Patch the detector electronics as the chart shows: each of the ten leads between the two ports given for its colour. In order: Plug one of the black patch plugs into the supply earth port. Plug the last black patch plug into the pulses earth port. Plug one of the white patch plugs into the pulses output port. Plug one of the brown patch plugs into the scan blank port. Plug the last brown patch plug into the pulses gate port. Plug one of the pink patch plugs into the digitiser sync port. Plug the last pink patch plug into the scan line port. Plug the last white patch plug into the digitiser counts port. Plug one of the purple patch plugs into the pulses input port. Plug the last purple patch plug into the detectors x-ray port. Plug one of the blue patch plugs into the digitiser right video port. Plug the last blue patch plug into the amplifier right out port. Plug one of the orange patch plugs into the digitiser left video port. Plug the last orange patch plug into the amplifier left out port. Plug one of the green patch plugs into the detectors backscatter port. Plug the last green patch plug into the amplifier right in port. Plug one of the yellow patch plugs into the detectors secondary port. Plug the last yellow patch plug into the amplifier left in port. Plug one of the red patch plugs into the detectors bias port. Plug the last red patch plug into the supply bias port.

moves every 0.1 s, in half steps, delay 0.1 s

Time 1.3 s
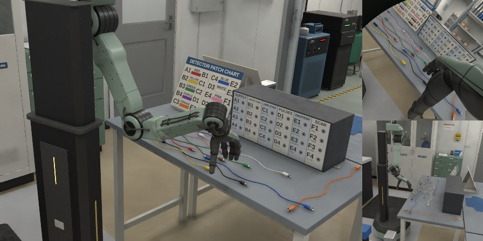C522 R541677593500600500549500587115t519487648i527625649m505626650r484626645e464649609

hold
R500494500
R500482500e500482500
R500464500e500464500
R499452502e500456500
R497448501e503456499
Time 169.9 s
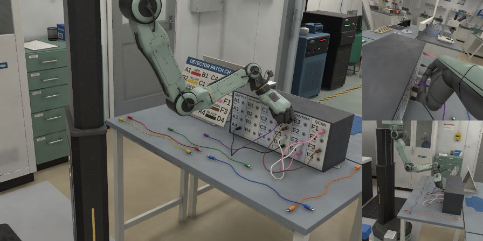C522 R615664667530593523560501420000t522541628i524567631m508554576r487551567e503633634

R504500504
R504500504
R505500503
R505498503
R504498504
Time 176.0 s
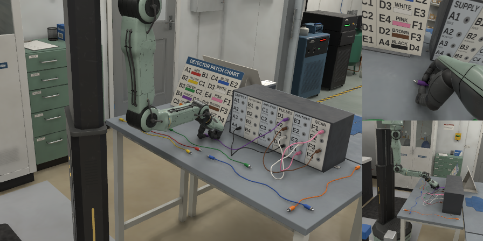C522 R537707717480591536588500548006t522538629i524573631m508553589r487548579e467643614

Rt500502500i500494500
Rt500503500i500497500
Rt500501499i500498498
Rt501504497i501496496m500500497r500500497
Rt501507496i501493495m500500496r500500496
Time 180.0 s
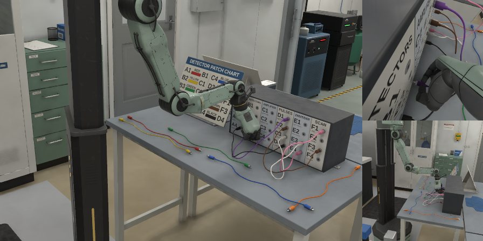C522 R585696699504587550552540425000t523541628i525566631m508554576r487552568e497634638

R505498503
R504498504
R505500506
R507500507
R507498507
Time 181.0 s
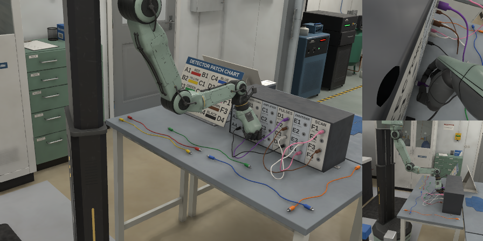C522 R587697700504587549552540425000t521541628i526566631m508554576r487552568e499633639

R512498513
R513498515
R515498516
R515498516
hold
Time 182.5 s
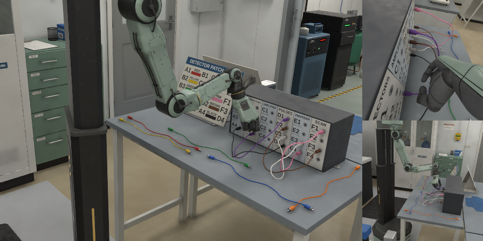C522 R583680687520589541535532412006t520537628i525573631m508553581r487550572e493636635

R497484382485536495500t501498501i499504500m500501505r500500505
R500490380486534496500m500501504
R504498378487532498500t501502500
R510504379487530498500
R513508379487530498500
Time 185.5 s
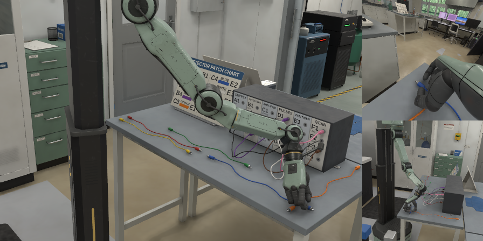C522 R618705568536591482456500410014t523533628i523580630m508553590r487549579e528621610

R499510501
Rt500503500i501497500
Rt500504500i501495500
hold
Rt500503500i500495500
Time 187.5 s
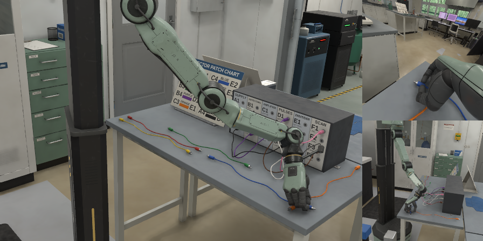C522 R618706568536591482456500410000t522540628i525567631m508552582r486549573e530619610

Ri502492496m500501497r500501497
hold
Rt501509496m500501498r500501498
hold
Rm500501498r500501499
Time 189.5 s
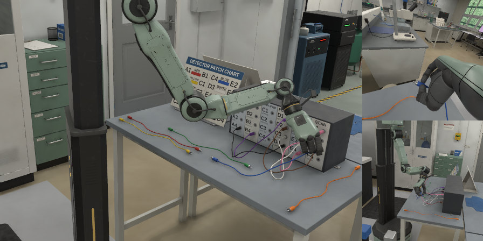C522 R626661594539592504511500401001t522541628i526567631m508554576r486551568e514630615

R468432585500454500500
R469448595501456501500
R480472606501458501500
R492498611501464501500
R506526612501472501500
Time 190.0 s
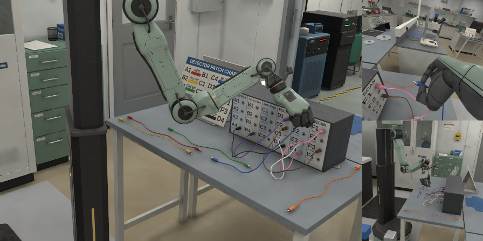C522 R618647620534592519549500413001t522541628i526567631m508554576r486551568e505634619

R518548604501478501500
R526568592500484500500
R529582578500490500500
R529584560501494499500
R526578541501496499500
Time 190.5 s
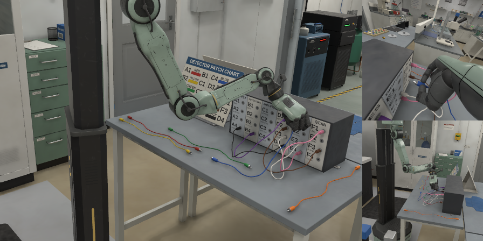C522 R624664646530593523562500422001t522541629i526567631m508554576r486551568e506633625

R518558524
R512536513
R505516506
R503504503
hold
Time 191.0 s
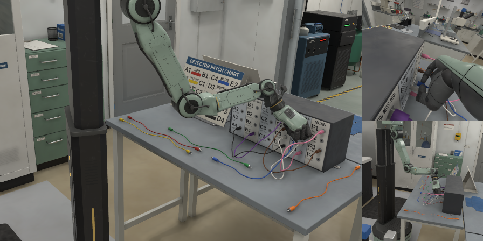C522 R628675651530592524563500423001t522541629i526567631m508554576r486551568e508632628

hold
hold
R501498501500500503500t503512495i501488493m500499501
R503496503498500504500t503516492i502485490
R503494503496500504500t504514493i503486492
R504494504496500504500t503510495i502491494m500501499r500501499
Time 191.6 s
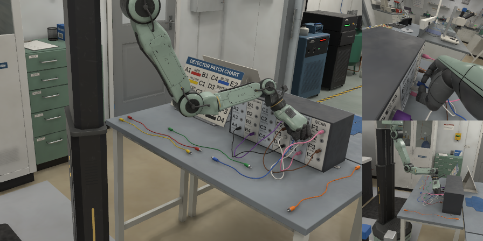C522 R628675651528593524563501423000t523541629i525567631m508554576r486551568e509631628

R504496504t502507497i501493496
R503500503
R503500503
R504498504
R504500504
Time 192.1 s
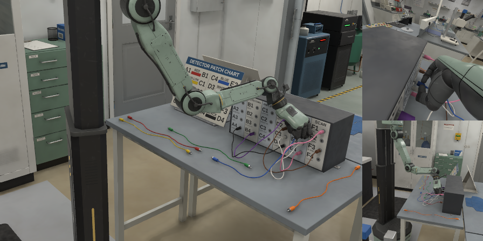C522 R629675652527594522563500423001t523540629i525567631m508555575r486552567e512630630

R507500505
R507500505t502509496i502491495
R507500505t502511495i502490494
R508500506t502513494i502488493
R508500506t503514493i503487492
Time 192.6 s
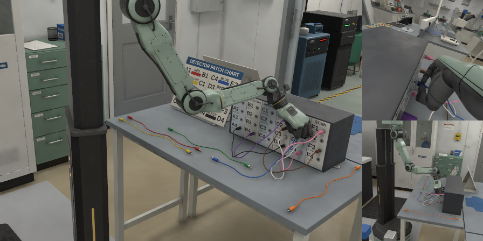C522 R630675653527594522563500423001t523540629i525567631m508555575r486552567e512629630

R509500508t503516492i503485491
R509498508i502484490
R508498512500498500500t504515492i498483488
R508498512i500483489
R509498513
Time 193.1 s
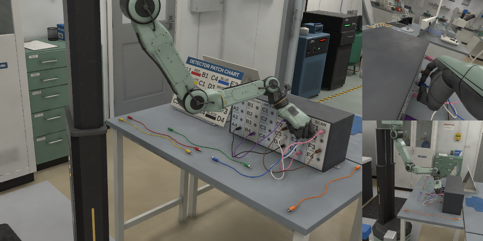C522 R631675653526594522563500423000t521542628i527567632m508555575r486552567e514629631

R512498513
R515498514
R515498514
hold
R509498510
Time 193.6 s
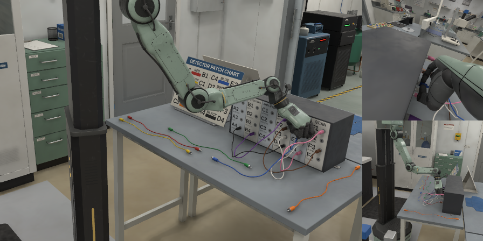C522 R632675655526594522564500423000t521542628i526567631m508555575r486552567e515628631

hold
hold
R504498504t503508497i501491495
R499496499t500501500i500499500
R493478493500498500500t500499500i500501500
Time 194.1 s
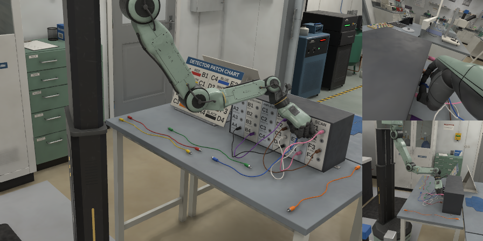C522 R632675655526594522564500423000t521542628i526567631m508555575r486552567e515628632

R484454488500494500500
R468440483500486500500t500499499i500501499
R454438479500476500500t500495500i499506499m500499506r500498505
R445444480501468501500t501492500i498509499m500499507r500498506
R427462482501458501500t501491502i498510499m500500507r500499506
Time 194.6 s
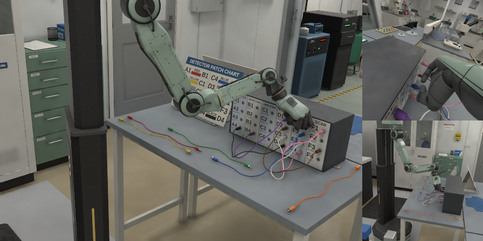C522 R626663651524594525572500430003t521540628i526570631m508554577r486552568e509632627

R413478484501448499500t501496500m500500507r500499506
R400494484503444497500i499503500m500499506r500499506
R393508488503440500500t500501499m500499505r500498505
R390522491504440502500t500501500r500499503
R393532494504440502500
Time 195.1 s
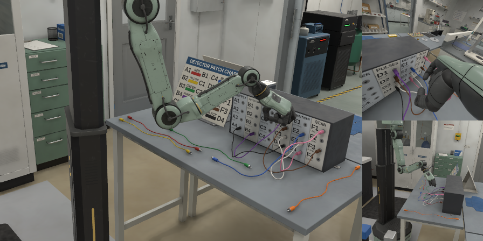C522 R597658647509593535597500477014t522533628i523579630m508553588r486549579e482641614

R394542498504440502500m499500501
R397546498504440502500
R398548500503440503500m500500501
R399550501503440503500
R405554504503440503500
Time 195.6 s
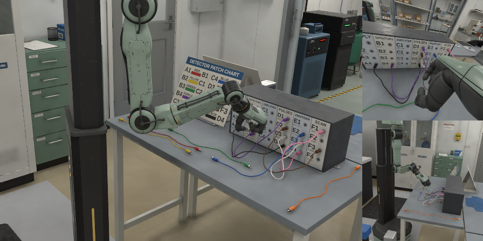C522 R570668647490593536596500528013t522533629i523579630m508553589r486549579e467643612

R415556506503442503500
R436550509503452503500
R458542510503466503500
R480524507503482503500
hold
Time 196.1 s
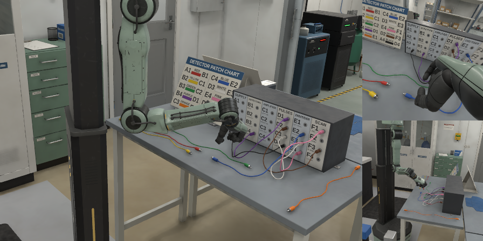C522 R550681648473592529573500568013t522533629i523579630m508553590r486549579e461643612

hold
R497504500
R494516502
R488530508499502501500
R481544512499504501500
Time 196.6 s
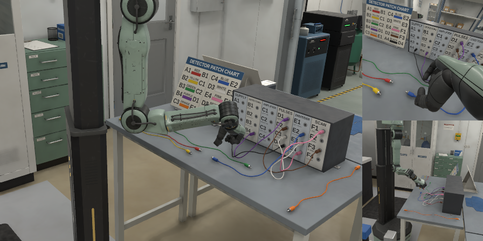C522 R548684649472591529571500570013t522533629i523579630m508553590r486549579e461643612

R477554513500504500500
R477560513500504500500
R481560512500504500500
R485554510500504500500
R490548506
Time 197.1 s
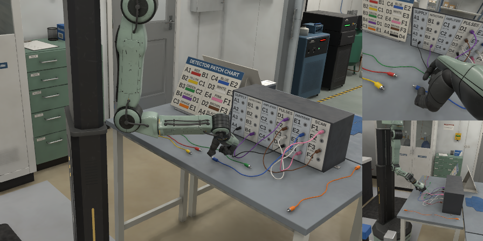C522 R543699652471591530574501568013t522533629i523579630m508553590r486549579e454642612

R494536502500502497500
R499522501
R500510500
hold
hold
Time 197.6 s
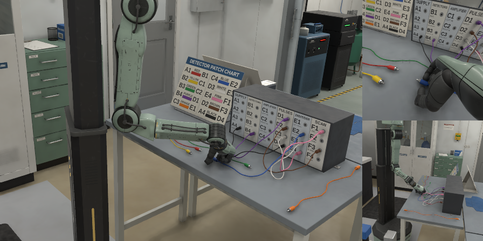C522 R541707653473591530575500567013t522534629i523579630m508553590r486549579e453642611

Rt500503500i501497500
Rt500505500i501495500
hold
Ri500495500
R500502500i500495500
Ri500495500
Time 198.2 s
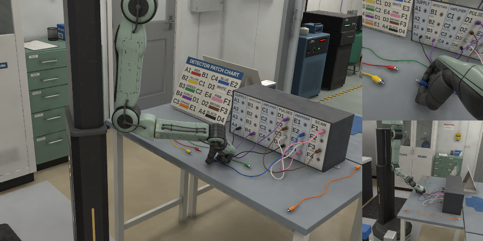C522 R541707653473591530575500566005t523538629i524573630m508553590r486549579e453642611

Rt500502500i501495500
R500500500t499502500i500495500
Rt499499500i500499500
Rt500502499i501498498m500500499r500500499
Rt500505498i501495497m500499496r500500496
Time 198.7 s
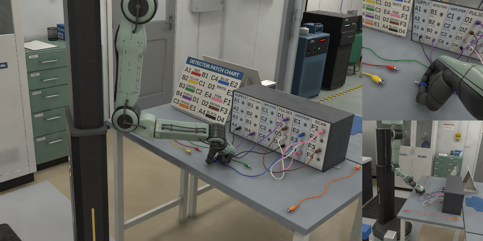C522 R541707653473591530575500566003t522539628i524569631m508553590r486549579e453642611

Rt501508497i501493496
Rt501506498i501495498m500500496r500500496
Rt501504499i501496499m500500496r500500497
Ri500497499m500500496r500500497
Rt500503499i500497499m500500496r500501497
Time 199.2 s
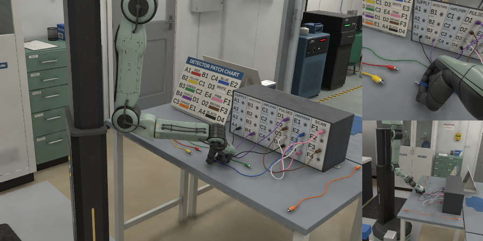C522 R541707653473591530575500566001t522540628i525568630m508552583r487549573e453642611

Rm500500496r500501497
R500490500r500501497
R500468500t501503499m500501497r500501498
R503436500499506501500
R505406503497514503500t501504498r500501499
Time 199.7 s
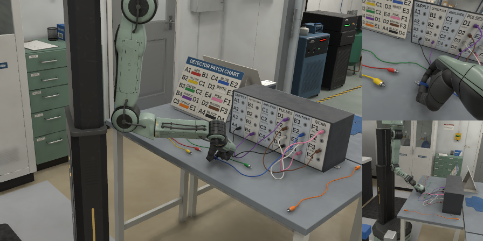C522 R542702653473591530575501566001t522540628i524568631m508553578r486550570e452642611

R515390508497524505500t501505498i501496498m500501499r500501499
R529386514495534507500i501495498m500501499r500501498
R541400519494542508500t501506498i501494497
R552426523495548510500t501507497i501493496m500500499
R558446526497550511500t501508497
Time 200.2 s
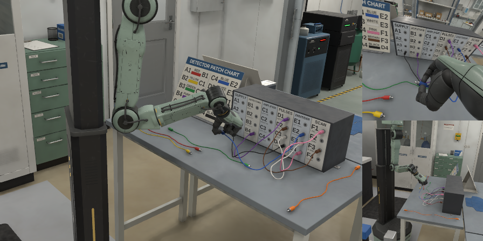C522 R549674656478592533592508539001t523541628i525568631m508554577r486551568e452642610

R563464529498552513500
R566480532498556513500t501508497i501492497
R572496535498558513500
R577512538499560511500
R580528539501562513500
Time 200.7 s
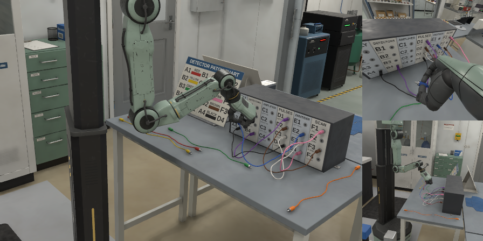C522 R568668666487590541597520487000t523541628i524567631m508554576r486551568e469643613

R581542540502564514500
R577556541505560512500
R569568538505554509500
R560574535504548507500
R552578534504542507500
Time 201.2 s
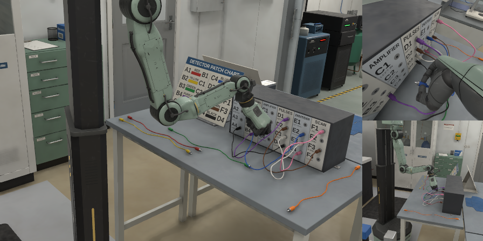C522 R590682677501588548573532439000t523541628i524567631m508554576r486551568e488639624

R541574528504532504500
R529554520503518500500
R513532512501508499500t501509496i502491495
R504514504
R501502501500500500500t501508497i502492496
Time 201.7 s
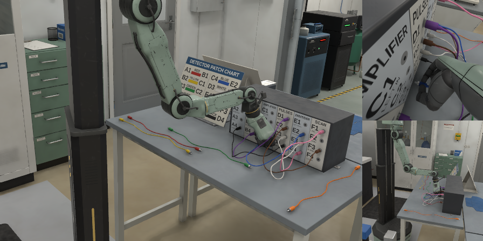C522 R599697683508587549558536427000t522541628i525567631m508554576r486551568e499635632

Rt500505498i501494497m500500499
Rt500504499i500495498m499500500
Rm500500501r500500501
hold
Rt501505498
R501500499499502501500t501507497i501493496m500500501
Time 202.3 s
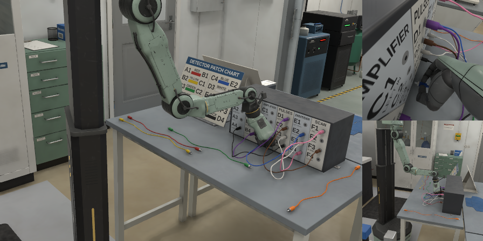C522 R599697684508587549558536427001t522540629i524567632m508554577r486551568e499635632

R507500502497504503500t501509496i502491495
R510498505497504503500m500500499
R508498506r500500499
R505498506
R504500504
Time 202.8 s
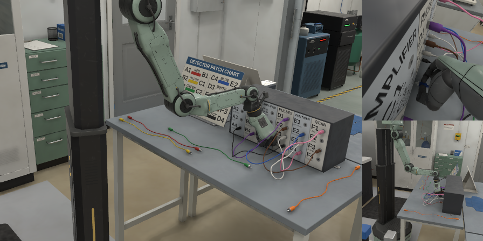C522 R601696684508588547556535425000t522541629i525567631m508554576r486552568e502633634

R504500504
R504500504
R504500504
R504500504
R505500506t502511495i502490494
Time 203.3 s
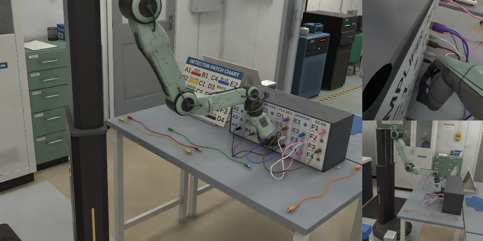C522 R601697685508588547555536425000t521541629i525567631m508554576r486551568e503633635

R505498506t502513494i502488493
R505498506t503514493i502487492
R507498507t503516492i502485491
R508500509t503517491i503484490
R509498510t503517492
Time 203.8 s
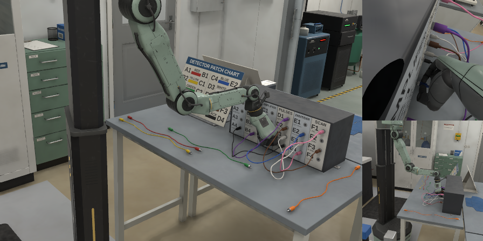C522 R602697686508588547555536425000t521541629i525567631m508554576r486551568e504632635

R511496512500500500500
R512498513
R513498515
R513498515
R515496516
